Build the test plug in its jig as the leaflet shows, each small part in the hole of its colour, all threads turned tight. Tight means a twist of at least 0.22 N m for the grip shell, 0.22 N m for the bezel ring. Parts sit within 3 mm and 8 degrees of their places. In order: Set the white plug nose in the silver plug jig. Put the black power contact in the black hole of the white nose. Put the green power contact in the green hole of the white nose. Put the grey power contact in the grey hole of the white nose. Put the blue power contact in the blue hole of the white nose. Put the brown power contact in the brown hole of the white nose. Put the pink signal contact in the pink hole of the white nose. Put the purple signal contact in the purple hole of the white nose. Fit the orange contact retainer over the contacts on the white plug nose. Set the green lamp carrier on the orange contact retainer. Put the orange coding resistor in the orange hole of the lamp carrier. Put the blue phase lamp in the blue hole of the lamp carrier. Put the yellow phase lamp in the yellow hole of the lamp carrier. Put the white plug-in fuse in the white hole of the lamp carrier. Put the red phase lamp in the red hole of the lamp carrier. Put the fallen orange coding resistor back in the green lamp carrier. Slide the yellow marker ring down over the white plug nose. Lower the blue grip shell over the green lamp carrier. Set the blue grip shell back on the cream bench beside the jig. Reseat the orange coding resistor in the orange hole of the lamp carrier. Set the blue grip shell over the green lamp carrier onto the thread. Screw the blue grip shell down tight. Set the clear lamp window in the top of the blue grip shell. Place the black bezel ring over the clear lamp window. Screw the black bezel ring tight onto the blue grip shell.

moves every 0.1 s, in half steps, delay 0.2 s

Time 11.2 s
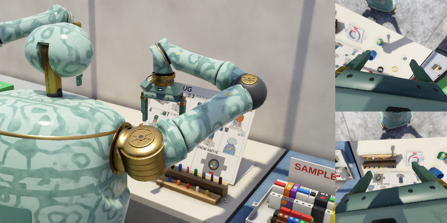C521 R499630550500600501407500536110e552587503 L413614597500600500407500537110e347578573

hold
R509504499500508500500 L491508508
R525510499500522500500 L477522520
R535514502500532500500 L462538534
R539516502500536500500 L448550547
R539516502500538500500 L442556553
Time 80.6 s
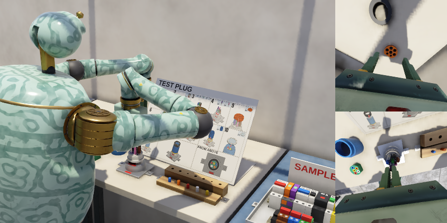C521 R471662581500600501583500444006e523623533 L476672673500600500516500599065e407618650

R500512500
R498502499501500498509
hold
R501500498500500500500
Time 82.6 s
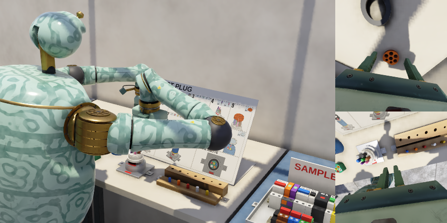C521 R492656559501600501583500444015e535618499 L476682673500600500518500598076e407624650

R568492422
R567492424
R563492429
R551494444
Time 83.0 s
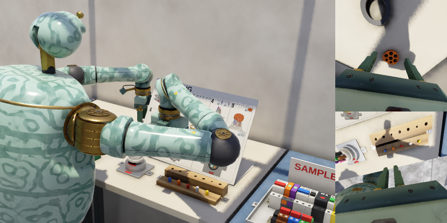C521 R508654541500600501583501444015e533614472 L476682674500600500518500598076e407624650

R535496462
R517498480
hold
hold
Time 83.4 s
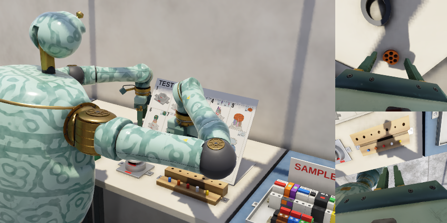C521 R518653530500600501583500444015e528613460 L476682673500600500518500598076e407624650

hold
hold
L509514499
L515530498
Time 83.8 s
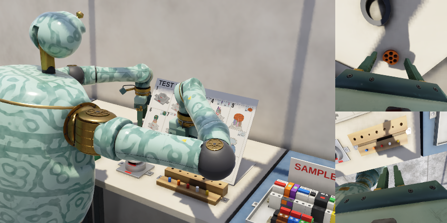C521 R518653530500600500583500444015e528613460 L476682674500600500518500598076e407624650

L511528497
L504518499
L500508500501500498500
hold
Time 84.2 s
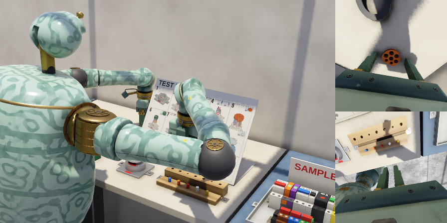C521 R518653530500600500583500444015e528613460 L478687673500600500518500598076e410626647

hold
L498498499500500500466
hold
hold
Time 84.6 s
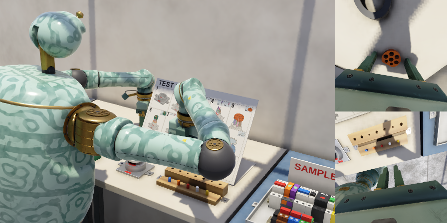C521 R518653530500600500583500444015e528613460 L478688673500600500518500598075e410627648

hold
hold
L500500500500500500491
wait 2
L498490499
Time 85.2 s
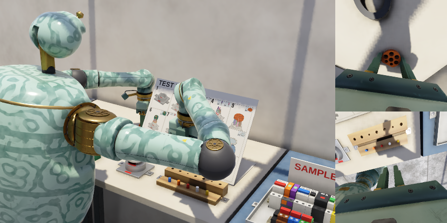C521 R518653530500600500583500444015e528613460 L478688673500600500518500598049e410627648

L497476497500502500500
L488452484500508500500
L476432468500518500500
L462434453498528499500
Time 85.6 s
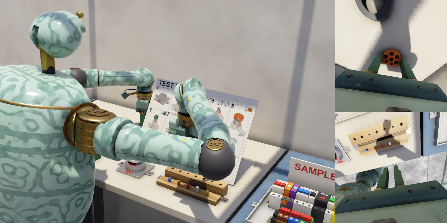C521 R518653530500600500583500444015e528613460 L478684673500600500520500598049e407624649

L453444442498534501500
L450450437499536502500
L451450435499536502500
L453452435498536501500
